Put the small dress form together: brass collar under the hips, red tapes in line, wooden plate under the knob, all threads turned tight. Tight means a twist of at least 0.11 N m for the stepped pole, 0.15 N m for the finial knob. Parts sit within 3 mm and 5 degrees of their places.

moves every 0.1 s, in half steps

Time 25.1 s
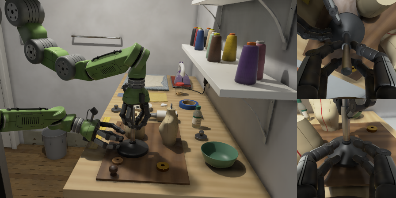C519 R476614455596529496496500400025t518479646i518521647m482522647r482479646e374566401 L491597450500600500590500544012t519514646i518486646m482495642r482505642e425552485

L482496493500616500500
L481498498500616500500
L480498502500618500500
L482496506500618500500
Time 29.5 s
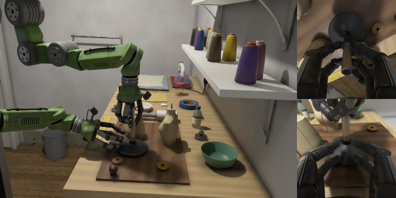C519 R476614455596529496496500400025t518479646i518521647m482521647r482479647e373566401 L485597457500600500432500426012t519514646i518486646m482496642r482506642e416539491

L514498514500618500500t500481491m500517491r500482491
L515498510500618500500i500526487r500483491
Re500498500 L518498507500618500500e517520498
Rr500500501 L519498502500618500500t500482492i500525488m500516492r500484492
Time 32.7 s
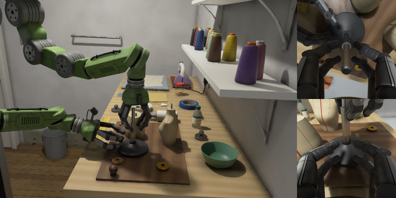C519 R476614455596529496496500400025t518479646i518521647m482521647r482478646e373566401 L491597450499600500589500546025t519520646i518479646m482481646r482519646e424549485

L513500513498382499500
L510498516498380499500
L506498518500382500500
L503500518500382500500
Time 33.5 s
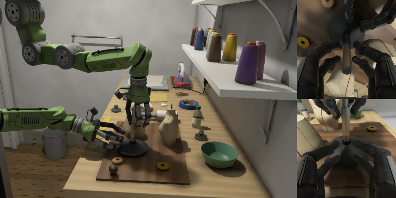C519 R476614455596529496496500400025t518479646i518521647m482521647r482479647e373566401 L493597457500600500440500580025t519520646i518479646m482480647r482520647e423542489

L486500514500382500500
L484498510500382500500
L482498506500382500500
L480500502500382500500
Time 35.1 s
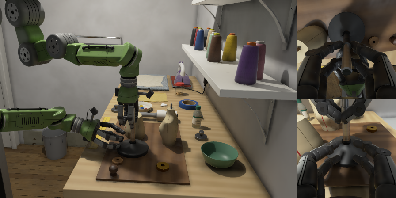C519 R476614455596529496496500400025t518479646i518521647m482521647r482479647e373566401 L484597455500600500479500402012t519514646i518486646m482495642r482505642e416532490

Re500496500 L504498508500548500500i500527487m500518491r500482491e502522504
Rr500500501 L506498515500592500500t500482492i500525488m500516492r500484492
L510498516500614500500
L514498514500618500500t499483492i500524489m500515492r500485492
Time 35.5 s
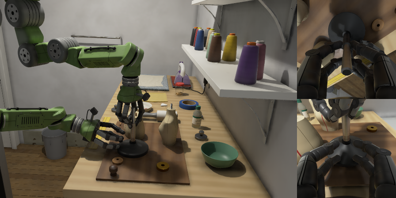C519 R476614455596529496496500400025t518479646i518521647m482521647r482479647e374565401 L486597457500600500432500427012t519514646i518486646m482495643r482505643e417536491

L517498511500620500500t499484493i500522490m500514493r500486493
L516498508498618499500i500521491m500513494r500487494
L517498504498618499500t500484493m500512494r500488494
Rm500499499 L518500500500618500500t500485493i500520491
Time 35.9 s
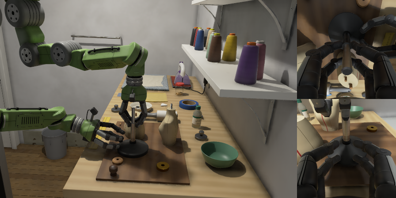C519 R476614455596529496496500400025t518479646i518521647m482521647r482479647e374565401 L490597459500600500401500515012t518514646i518486646m482494643r482505643e419539491

Rr500500499 L517500496500620500500t500485494i500519492m500511495r500489495
L515498491500620500500t500486494i500518492m500510495r500490495
L513498487500618500500
L510498485498618499500i500517493m500509496r500491496
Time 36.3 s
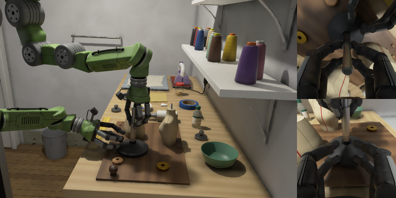C519 R476614455596529496496500400025t518479646i518521647m482521646r482479646e374565401 L493597457499600500439499579012t519514646i518486646m482494643r482506643e423541489

L506498484498618499500t500487494
L503500484498618499500i500516493
Rm500500501 L498500483500618500500t500487495m500508496r500492496
L494498482500618500500
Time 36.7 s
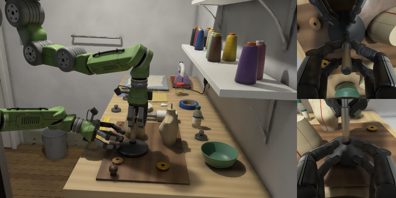C519 R476614455596529496495500400025t518479646i518521647m482521646r482479646e374565401 L493597453499600500531500595012t519514646i518486646m482494643r482506643e425544487

L490498484500620500500
L487500487498620499500
Rr500501500 L485500490498618499500t499488495i500515494m500507497r500493497
L482500493500618500500t499489495
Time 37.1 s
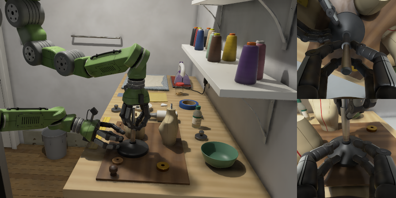C519 R476614455596529496496500400025t518479646i518521647m482521646r482479646e374565401 L491597450500600500588500547012t519514646i518485646m482494643r482506643e424547486

Rr500501501 L480500496500618500500t499490496i500514495m500506498r500494498
L480500499500620500500m500505498r500495498
L481500505500620500500t500491496
L481500508500614500500t500493497i500510496m500504498r500496498
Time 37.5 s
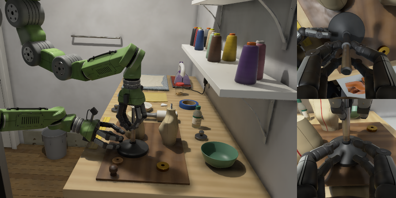C519 R476614455596529496496500400025t518479646i518521647m482521647r482479647e374565401 L487597450500600500588500453013t518514647i518485646m482494644r482506644e421552486

L486500507500580500500t500498499i500504499m500501499r500499499
L493500505500544500500t500501500i500499500m500499500r500501500
L497500503500514500500t500501500m500499500r500501500
L500500500500488500500t500501500i500498500m500498500r500502500
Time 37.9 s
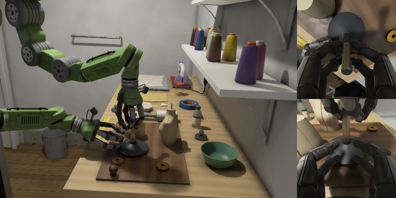C519 R476614455596529496496500400025t518479646i518521647m482521647r482479647e374565401 L486597451500600500572500431016t519516647i518484647m482492644r482508644e420554487

L507500495500444500500t500502500i500498500m500498500r500502500
Rr500500499 L514498493500404500500t500505500i500495500m500493501r500508501
L517498496500384500500m500491502r500509502
L517500498500378500500i500498500m500491502r500509502
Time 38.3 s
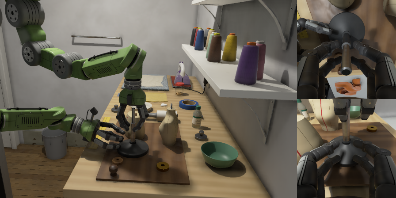C519 R476614455596529496496500400025t518479646i518521647m482521647r482479647e374565401 L488597450500600500598500481024t519520647i518480647m482487645r482514645e422550486

L517498504500378500500m500494502r500506502
L516498508500380500500m500496501r500504501
L514498511498380499500
L513498513500380497500
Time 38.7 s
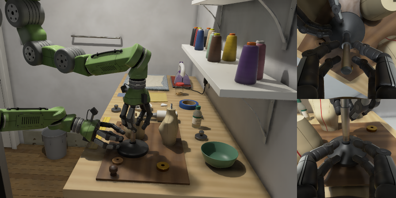C519 R476614455596529496496500400025t518479646i518521647m482521646r482478646e374565401 L492597451500600500569500572026t519521647i518479647m482480646r482520646e424545486

L509498518500378500500
Rm500501500 L505498519500380500500
Rr500501500 L502498520500380500500
L498500519500380500500
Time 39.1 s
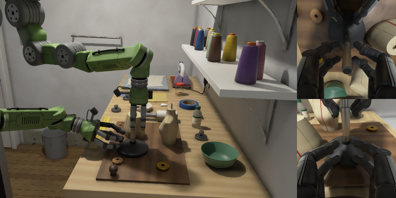C519 R476614455596529496496500400025t518479646i518521647m482521646r482479646e374565401 L494597455500600500489500599026t519521647i518479647m482480646r482520646e424540487

Rm500501501 L492500519500378500500
Rr500500501 L488500518500378500500
L486498514500380500500
L484498513500380500500
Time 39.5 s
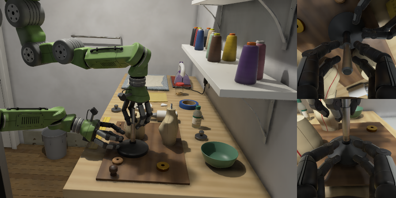C519 R476614455596529496496500400025t518479646i518521647m482521647r482479647e374565401 L491597458500600500416500554026t519521647i518479647m482480646r482520646e422537490

L482500509500378500500
L481500505500380500500
L479500501500380500500
L480498496500380500500
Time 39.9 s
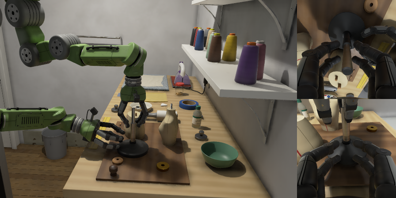C519 R476614455596529496496500400025t518479646i518521647m482521647r482479647e374565401 L487597459500600500405500469026t519521647i518479647m482480646r482520646e418533491

L482498490500380500500
L485500487500380500500
L489500485500378500500
L491500485500384500500t500497500i500503500m500502500r500498500
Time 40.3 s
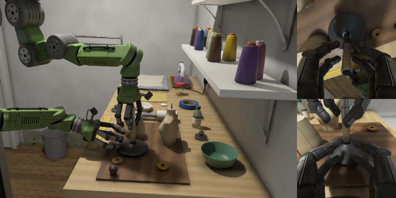C519 R476614455596529496496500400025t518479646i518521647m482521647r482479647e374565401 L485597456500600500463500407025t519521647i518479647m482480646r482520646e416532491

L495498488500412500500t500494500i500505500m500505500r500495500
L496498492500442500500
L497498497500472500500t500495500i500505500m500505500r500495500
Lt500495498i500507498m500506498r500494498
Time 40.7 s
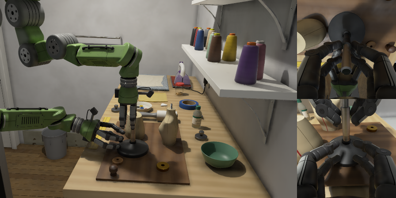C519 R476614455596529496496500400025t518479646i518521647m482521647r482479647e374565401 L484597454500600500498500400015t519515647i518484647m482485646r482515646e416532490

Rm500501500 L499500502t500485493i500521490m500520491r500480491
Rr500499499 Lt500476487i500533481m500530482r500470482
L500498503500508500500t500479490i500529485m500522488r500478488e499508502
L501498508498546499500t500481491i500526486m500516491r500484491
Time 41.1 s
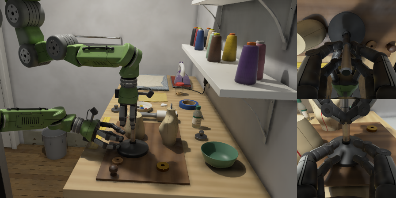C519 R476614455596529496496500400025t518479646i518521647m482521646r482478646e374566401 L484598454500600500493500400012t519513646i518486646m482495642r482505642e416533490

L503498515500588500500t500482491i500526487m500515492r500485492
Rr500500501 L506498518500610500500t500483492i500525488
L510498516500614500500m500514493r500486493
L513498513500614500500i500524488
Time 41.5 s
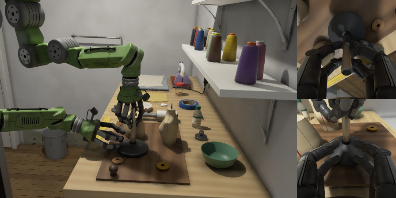C519 R476614455596529496496500400025t518479646i518521647m482521646r482478646e373566401 L486597457500600500432500427012t519514646i518486646m482495642r482505642e416537491

L514498511500614500500t500483492
L516498508500612500500
L517498504500614500500
Rm500501501 L517498498498614499500
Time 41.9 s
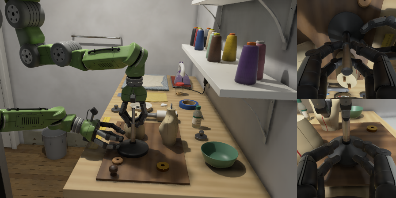C519 R476614455596529496496500400025t518479646i518521647m482521646r482479647e373566401 L489598459500600500401500512012t519514646i518486646m482495642r482505642e419539491

Rr500501500 L517498496498614499500
L515498491500614500500
L515498489500614500500
L511498486500614500500
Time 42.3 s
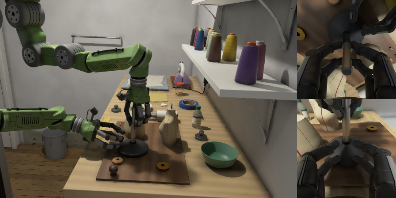C519 R476614455596529496496500400025t518479646i518521647m482521647r482479647e373566401 L492598457500600500434499575012t519514646i518486646m482495642r482505642e423542489

L507498485498614499500
L503498484498612499500i500523489m500513493r500487493
L500498482500614500500
L497498482500614500500
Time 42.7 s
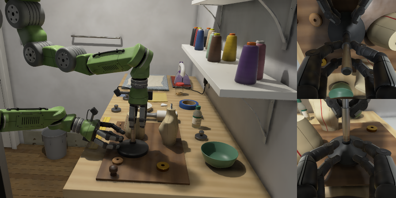C519 R476614455596529496496500400025t518479646i518521647m482521647r482479647e373566401 L494598453500600500521500598012t519514646i518486646m482495642r482505642e425544487

Rm500501500 L493498484500612500500
L489498485500612500500
L485498487500614500500
L484498492500614500500
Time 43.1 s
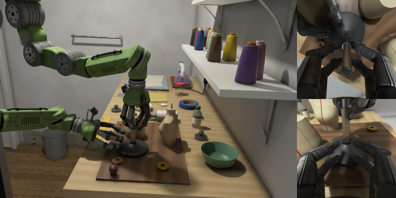C519 R476614455596529496496500400025t518479646i518521647m482521646r482479647e373566401 L491598450500600500586500551012t519514646i518486646m482495642r482505642e424547485

L481498495500614500500
L480498499500614500500
L480498502500614500500
L481498505500614500500
